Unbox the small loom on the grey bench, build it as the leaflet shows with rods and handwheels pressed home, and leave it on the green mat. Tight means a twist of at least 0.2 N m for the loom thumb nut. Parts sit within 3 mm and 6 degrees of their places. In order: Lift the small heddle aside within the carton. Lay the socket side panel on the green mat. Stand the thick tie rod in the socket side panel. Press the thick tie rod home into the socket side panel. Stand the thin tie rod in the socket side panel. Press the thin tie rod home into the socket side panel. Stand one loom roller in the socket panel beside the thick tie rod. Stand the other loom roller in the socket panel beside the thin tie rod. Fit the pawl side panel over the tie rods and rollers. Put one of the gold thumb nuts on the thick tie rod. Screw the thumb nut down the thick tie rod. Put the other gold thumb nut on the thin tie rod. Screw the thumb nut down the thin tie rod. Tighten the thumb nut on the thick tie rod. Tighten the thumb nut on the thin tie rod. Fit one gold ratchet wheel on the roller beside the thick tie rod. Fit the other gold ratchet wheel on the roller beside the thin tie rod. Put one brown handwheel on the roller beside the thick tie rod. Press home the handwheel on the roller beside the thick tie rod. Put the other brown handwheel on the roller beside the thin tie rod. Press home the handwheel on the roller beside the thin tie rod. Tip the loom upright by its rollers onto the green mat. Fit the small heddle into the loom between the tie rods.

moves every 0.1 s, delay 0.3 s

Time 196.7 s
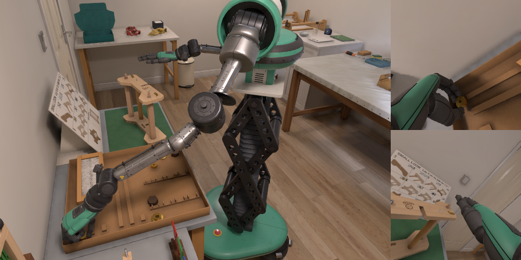C533 R451621573453588507412453510029t556604574i527643597m505653602r482645598l461621588e566606613 L413674380498600498591502540018t515472624i524436625m507443625r490459557l479460552e509590413

L500445501t501486496i499507498r500499499l500499499
L500449501m500506497r500498499l500499499
L500458501
L500469501
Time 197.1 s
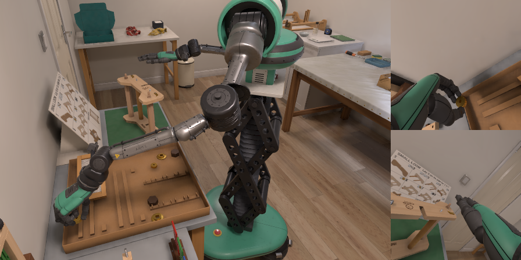C533 R451621573453588507413453510029t556604574i527643597m505653602r482645598l461621588e566606613 L413653379498600499591502541017t515472624i524436625m506443625r490459556l478459551e516579402

L500482500
L500492500
hold
hold
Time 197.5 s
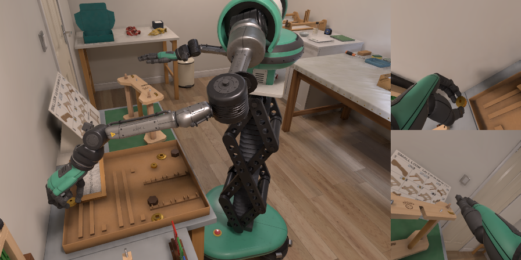C533 R451621573453588507413453510029t556604574i527643597m505653602r482645598l461621588e566606613 L413639380498600499591502541017t516472624i524436625m506443625r490457556l478458551e518571398

hold
hold
L500500500
L500500499
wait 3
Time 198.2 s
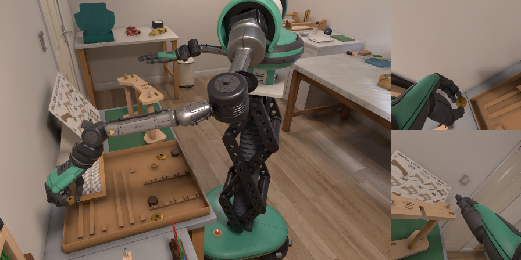C533 R451621573453588507413453510029t556604574i527643597m505653602r482645598l461621588e566606613 L413639380499600499591502541017t516472624i524436625m506443625r490457556l478458551e518571398

B500499501
B502493508
B506483521
B511471535
Lt499490497i499506498m500504498 B515460547
Lt499491498i499505499m500503499 B518451557
